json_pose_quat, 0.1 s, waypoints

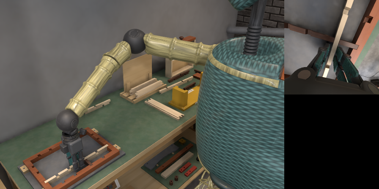R 625 313 37, 0 -1 -100, -97 26 0, 22. Base. Camera -78 879 876, 46 -73 -51, -85 -52 -2
{"arm": {"position": [0.625, 0.313, 0.037], "rotation": [0.002, 0.610, -0.792, 0.003], "gripper": 0.022}, "base": [0.000, 0.000, 0.000]}

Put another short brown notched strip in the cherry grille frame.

{"arm": {"position": [0.625, 0.313, 0.048], "rotation": [0.003, 0.608, -0.794, 0.000]}, "base": [0.001, 0.000, 0.000]}
